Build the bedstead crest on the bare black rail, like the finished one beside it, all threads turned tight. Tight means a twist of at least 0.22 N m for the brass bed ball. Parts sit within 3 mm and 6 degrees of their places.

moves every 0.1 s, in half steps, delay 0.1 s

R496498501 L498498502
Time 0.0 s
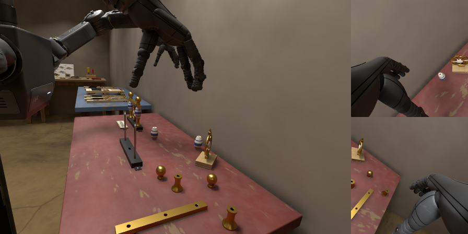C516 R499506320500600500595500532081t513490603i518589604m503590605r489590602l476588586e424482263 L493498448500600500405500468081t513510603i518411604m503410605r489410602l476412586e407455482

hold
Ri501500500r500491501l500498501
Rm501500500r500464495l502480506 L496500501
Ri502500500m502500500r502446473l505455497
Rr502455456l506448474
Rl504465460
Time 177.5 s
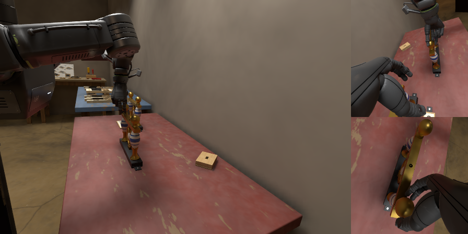C516 R447548450497585552505553415043t512511605i520567605m505568606r492534555l482533550e463482378 L423527508485596475415500552058t512496604i520426605m505426605r492466556l482467550e342492505

Rt500505500i500495500m500494500
Ri500495500
Rt500505500i500495500m500494500
R499498496t500499500i500494500m500494500
R499498496500502500500t500499500i500494500m500494500
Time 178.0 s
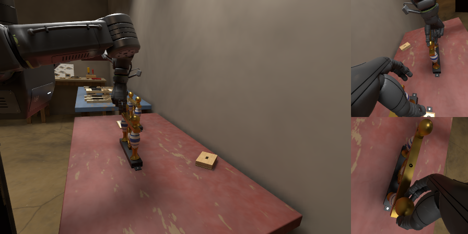C516 R447548450497585552505553415034t512515605i520562605m505561606r492534555l482533550e463482378 L423527508485596475415500552058t512496604i520426605m505426605r492466556l482467550e342492505

Ri500494500m500494500
R498498498500504500500t501506499i500498499m500498499
R496498497500522498500t501513498i499497499m500496498r500500499l500500498
R494498499500548498500t502518497i499494498m500494497r500500497
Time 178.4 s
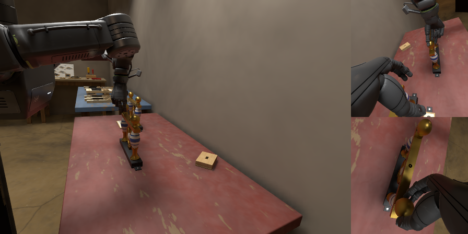C516 R447548450498585552504552415031t512514605i520558606m505557606r492534555l482533550e463482378 L423527508485596475415500552058t512496604i520426605m505426605r492466556l482467550e342492505

R490498498500582500500t502517497i499493498m500493497
R488498500500610500500t502517497i499491498m500491497l501500498
R488498502500628500500r500500498
R487498504500634500500t503517496r500500498l501500498e491518517
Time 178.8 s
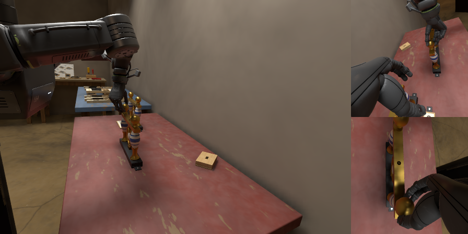C516 R446548450519585549470552420029t511516605i520558605m506557606r492534553l482533548e462482380 L423527508485596475415500552058t512496604i520426605m505426605r492466556l482467550e342492505

R489498504500636500500r500500498l500500498e491516517
R491498507502636500500e493520515
R495498507502638500500t504517496m499492497r500500498l500500498e494516513
R497498508502638500500e494514513
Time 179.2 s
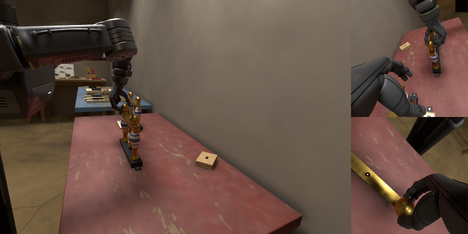C516 R446548451549585520422553466029t511516604i520557605m506557606r492534550l482533546e460484383 L423527508485596475415500552058t512496604i520426605m505426605r492466556l482467550e342492505

R499498508500636500500e497518508
R501498508500636500500t505517497r500501498l500501499e495508507
R503498507500636500500e502518502
R505496505500636500500
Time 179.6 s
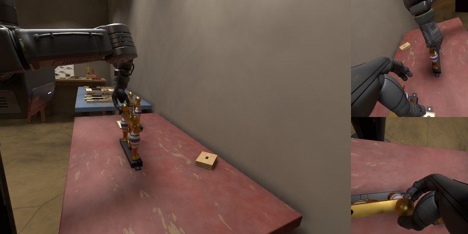C516 R446549452548585479422553533029t511516604i520557605m505557605r492534549l482533544e459487384 L423527508485596475415500552058t512496604i520426605m505426605r492466556l482467550e342492505

R506496503502636500500e507510497
R508498501502638498500t506518496r499501499l500501499
R508498499500638498500
R509498497500636498500e510502487
